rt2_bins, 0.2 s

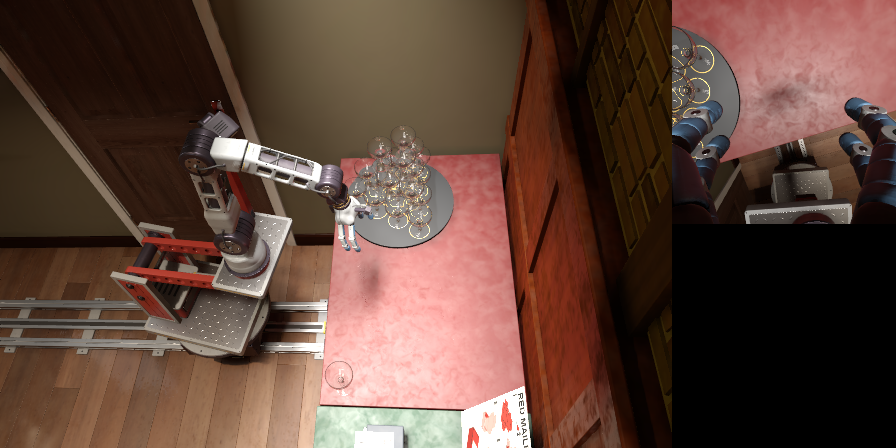R 755 52 317, 26 -1 -97, -7 -100 -1, 110, tips 19 -63 147, 18 63 147, -18 63 147, -18 -64 147. Base. Camera 1168 -876 1852, -27 50 -82, 95 28 -13

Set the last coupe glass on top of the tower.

0 130 92 114 128 128 120 31 128 128 128 128 128 128 128 128 128 128 128 128 128 128 128
